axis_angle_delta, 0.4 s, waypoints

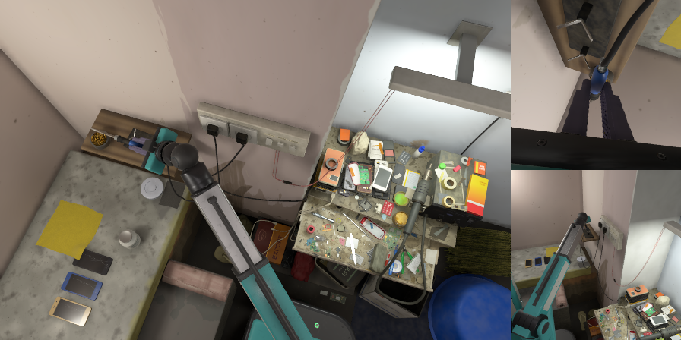R 524 728 977, 19 79 -58, -97 6 -22, 15. Camera 134 214 2075, 36 11 -93, 30 -96 0

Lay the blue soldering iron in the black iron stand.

position: 4.3 -0.9 -2.1; rotation: -0.86 -0.51 -0.05 1.8; gripper: 0.0
